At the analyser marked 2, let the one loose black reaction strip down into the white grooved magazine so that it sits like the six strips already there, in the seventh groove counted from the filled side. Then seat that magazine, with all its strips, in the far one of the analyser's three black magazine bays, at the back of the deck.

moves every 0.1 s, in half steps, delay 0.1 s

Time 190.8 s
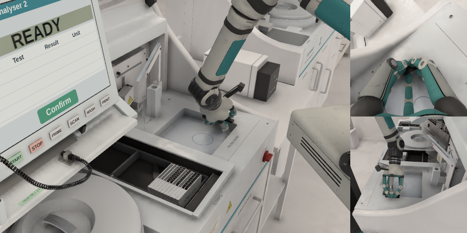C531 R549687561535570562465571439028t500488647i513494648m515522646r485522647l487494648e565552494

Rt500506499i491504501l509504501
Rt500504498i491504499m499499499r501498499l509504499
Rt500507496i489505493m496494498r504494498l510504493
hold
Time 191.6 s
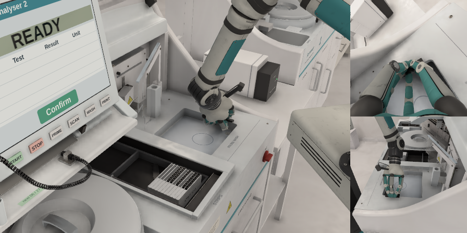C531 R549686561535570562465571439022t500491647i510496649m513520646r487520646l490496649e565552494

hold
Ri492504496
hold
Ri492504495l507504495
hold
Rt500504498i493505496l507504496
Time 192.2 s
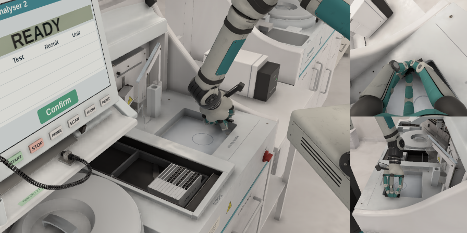C531 R549686561535570562465571439021t500492647i510497649m513520646r487520646l490497648e565552494

Rt500503498l507504496
Ri493505496
hold
Rt500503498i494505496
Rl506504496
hold
Rt500503498
hold
Ri495505496l506505496
Ri495506496
hold
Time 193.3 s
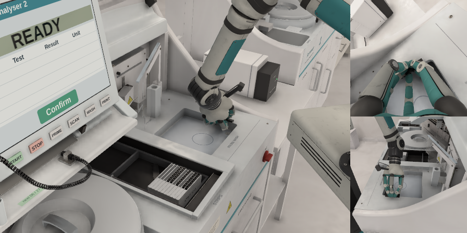C531 R549686561535570562465571439022t500491646i510497649m513520646r487520646l490497648e565552494

hold
Rt500502498l505504497
hold
Ri495506497l505505497
hold
Ri496506497
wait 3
R505494498
R503484497l504505497
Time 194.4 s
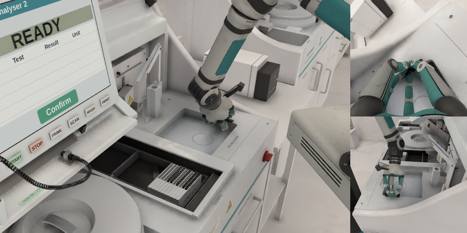C531 R549686561535570562465571439022t500491645i510498648m513520646r487520646l490498648e565552494

R500482494492500504500
R500484489484500509500
R498488487473500516500
R497490484463500521500
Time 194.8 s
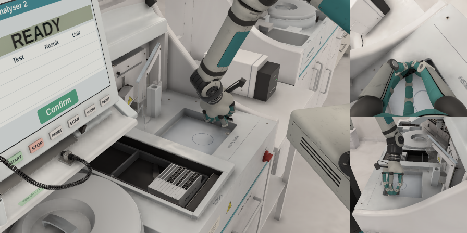C531 R548683559532577555461564433020t500492644i510500648m512519646r488519646l490500648e568547493

R497492484460500524500
R495492485460500524500
R494492487460500522500
R492494487462500523500
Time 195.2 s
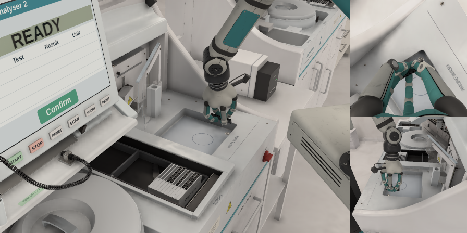C531 R546682555517594529453534418020t500492644i510500648m512519646r488519646l490500648e576540496

R482500479470500519500i495503497
R468504471476500515500
R457508466481500512500
R451514464486500510500
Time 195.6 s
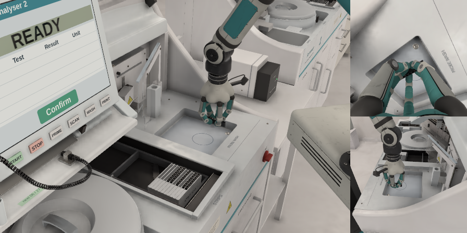C531 R540683550505600509450510414020t500492644i510500648m512519646r488519646l490500648e580539499

R456512467489500507500
R467510473490500505500
R482506485
R496500494l505503497
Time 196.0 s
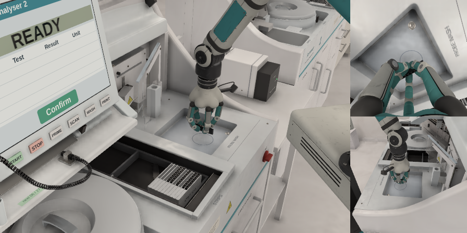C531 R531686543501600500450501413020t500492644i510500648m512519646r488519646l490500648e576543498

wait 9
Ri495502497
hold
Rl505502497
hold
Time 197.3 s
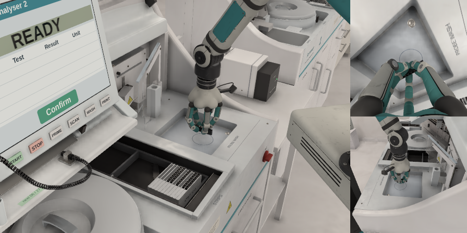C531 R531686543501600500450501413020t500492644i510500648m512519646r488519646l490500647e576543498

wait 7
Rt500501499
hold
hold
hold
R501510496504500499500i495503497
R501522496507500498500
R501526496507500498500
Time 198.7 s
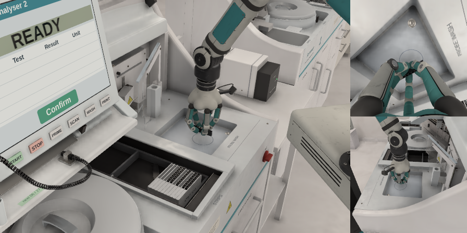C531 R531688543501600502450503413020t500492644i510500648m512519646r488519646l490500647e575544498

R501522498507500498500
R503516499
R503512499
hold
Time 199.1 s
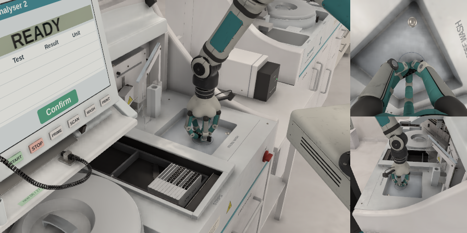C531 R530693543502600506450506414020t500492644i510500648m512519646r488519646l490500647e573547498

hold
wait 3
Ri495502497l504503497
Rt500497500i499501498m499497499l500501498
Rt500490501i507498499m499497500r501497500l492499500
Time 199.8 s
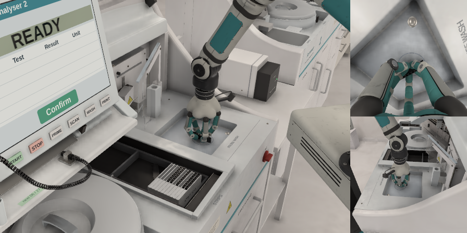C531 R530693543502600506450506414020t500492644i510500648m512519646r488519646l490500647e572547499

Rt500486502i512497500m499497501r501497501l487497501
Ri512497500l488497501
Ri509497500r501497500l492496500
Rt500499500i505497499m500498500l496497499
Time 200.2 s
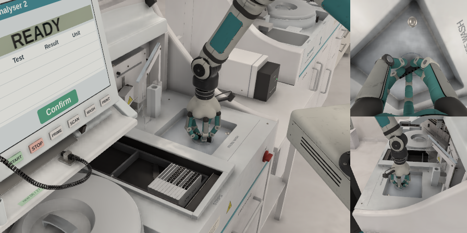C531 R530693543502600506450506414026t500479646i519496647m512517647r488518647l480497647e572547499

Ri501498500l500498500
Rt500501500i498500500l502500500
hold
Rr499500500
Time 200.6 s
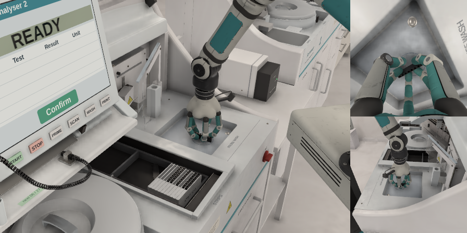C531 R530693543502600506450506414025t500478646i522494647m512516647r489516647l478494647e572547499

Rt500501501l502500500
Rt500497501i502499500m502503500r498503500l498499500
Rt500496501i504498500m503504500r497504500l496499500
Ri503498500l497498500
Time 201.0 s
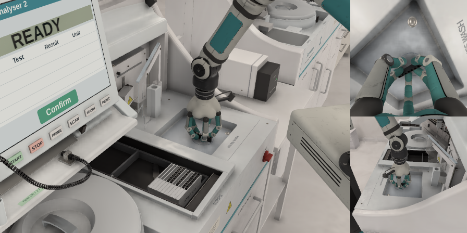C531 R530693543502600506450506414025t500479647i521494647m512516647r488516647l479494647e572547499

hold
hold
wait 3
R503496499
R503484499
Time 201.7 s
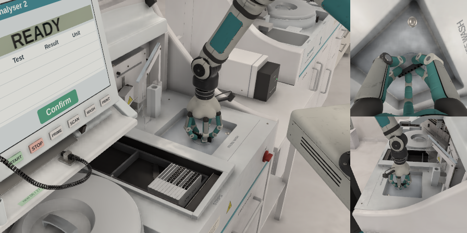C531 R530693543502600506450506414034t500475647i524492647m515520647r485520647l477492647e572547499

R503474499500502500500
R500474500500510500500
R497480501500520500500
R494482504499538502500
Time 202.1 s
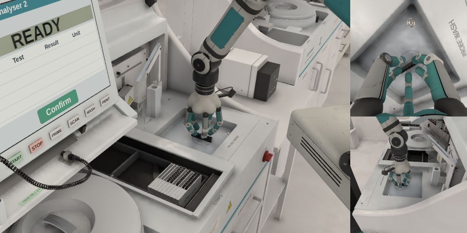C531 R530689543503600506445506416034t500475647i524492647m515520647r485520647l477492647e573545498

R492484506497554503500
R487486506496568505500
R487486506496578505500
R487486508496572505500
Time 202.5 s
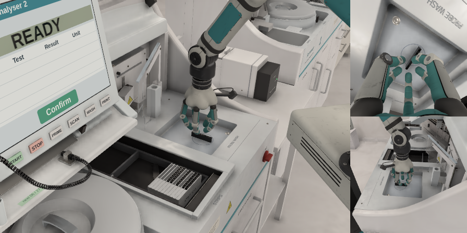C531 R527686544502600503414503449034t500475647i524492647m515520647r485520647l477492647e574545498

R491488507496558505500
R494490504499542504500
R497492501499526502500
R498494499499512502500
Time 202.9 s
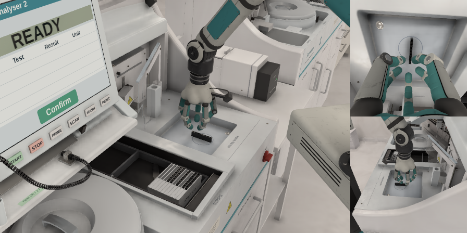C531 R525684546500600500401500487034t500475647i524492647m515520647r485520647l477492647e574545498

hold
R503498499500500500500
hold
R503500497
R503512497
R501524496
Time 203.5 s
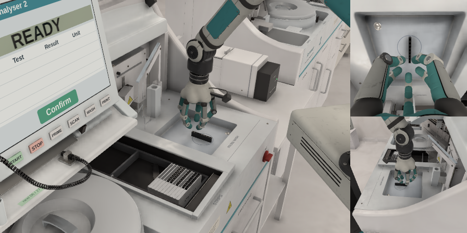C531 R525684546499600500401499490034t500475647i524492647m515520647r485520647l477492647e574545498

R501526496501500498500
R501524496
R501522496
R503520497
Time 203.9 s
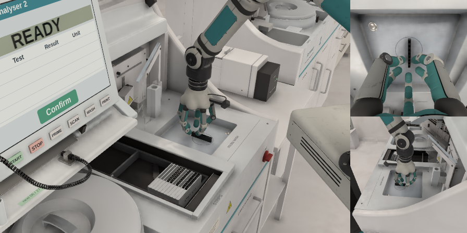C531 R524690545500600500401500490034t500475647i524492647m515520647r485520647l477492647e572549500

R503510499
hold
hold
Rt500503500i498501500m498498500r502498500l503501500
Rt500506500i495502500m496496500r503496500l506502500
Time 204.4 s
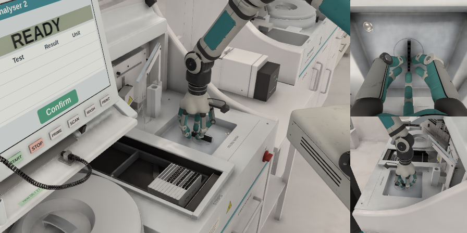C531 R524693545500600500401500490034t500475647i524492647m515520647r485520647l477492647e571551500

Rm496496500r503496500
Rt500506500i495502500m496495500r504495500l506502500
Rt500506500i495502500m497495500r504495500l506502500
Rt500506500i495501500m497495500r504495500l506502500
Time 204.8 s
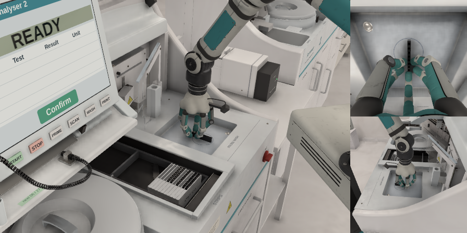C531 R524693545500600500401500490021t500482647i519494647m511515647r489515647l483494647e571551500

Rt500506499i494501499m496495499r504495499l506502499
Rt500501499i499500499m496495499r501499499l507503499
Rm496495499l506502499
Rm497495500l506502500
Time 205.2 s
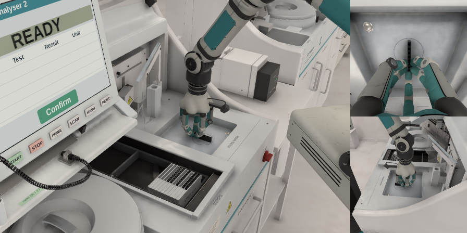C531 R524693545500600500401500490013t500485647i517495647m507510647r491513648l490497647e571551500

Rt500502499i498500499m499499499r501498499l506502502
Rt500506497i493501497m496495496r504494497l506502496
Rt500509495i488503494m493491492r507490494l512505490
Rt500511494i485504492m491488491r509488492l515506486
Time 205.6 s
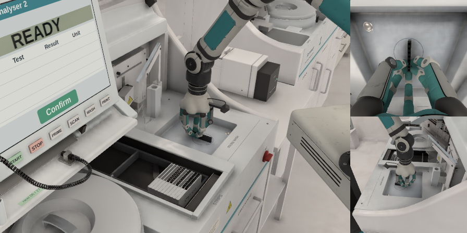C531 R524693545500600500401500490010t500486647i516496646m507508647r491512647l492497649e571551500

Ri487502493m491490491
Rt500506497i492500496m493494495r505494496l510505492
Ri492499497l510505493
hold
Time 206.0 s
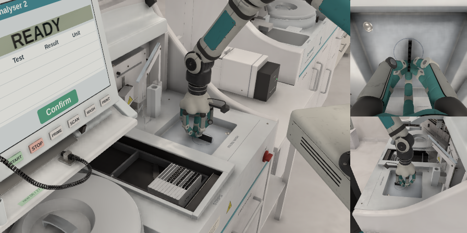C531 R524693545500600500401500490008t500487646i515497646m506507646r492510646l492497647e571551500

hold
R503476499
R503454497
R503444492500498500500
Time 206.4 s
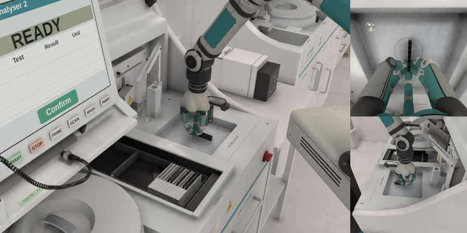C531 R524689545500600500401500490008t500487646i515497646m506507646r492510646l492497647e572550500

R501446485500494500500
R498458470500474500500
R498472453500452500500i491498496m492494495r505495497l511506492
R495478430500432500500
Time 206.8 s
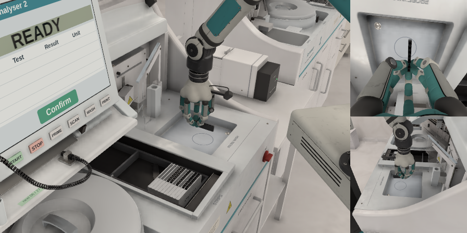C531 R524680540500600500403500476008t500487646i515497646m506507646r492510646l492497647e575541495

R495482413499418502500m491494494r505494496l512506492
R494488402497410503500t500507497i489498495m490492493r506493495l513506491
R494494398496406505500t500508496i488499494m489491492r507491494l514506490
R494496402495406507500i487499494l515507489
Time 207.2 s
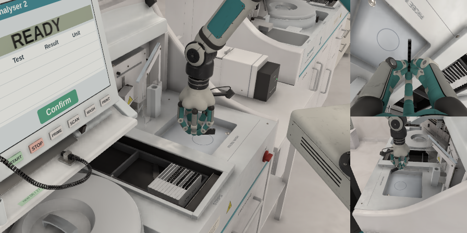C531 R522677521499600499437498422008t500487646i514497646m506507646r492511646l492497647e574534486

R494498409495412507500
R496498422496426505500i488498494
R497498437497442503500
R498496457497460503500
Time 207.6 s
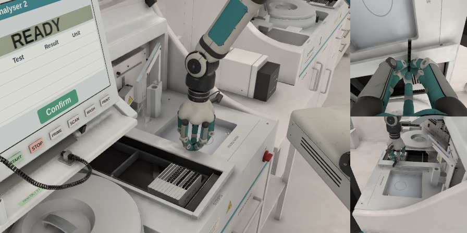C531 R520677502497600495494495400008t500487646i514497646m506507646r492511646l492497647e573530478

R501496475497476501500
R502498488499488502500t500507496i490497495m490493493r506493495l513506490
Rt500505497i492496496m491495494r504495496l511506492
R503498499
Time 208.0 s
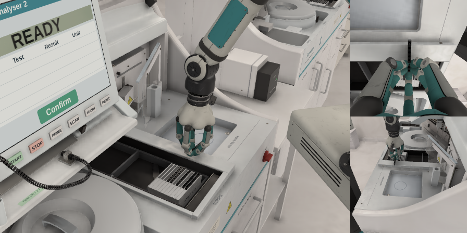C531 R520676497496600494511494401008t500487646i514497646m506507646r492511646l492497646e573529475

Rr504495497l512506492
R499498496
R492498480
R482496462
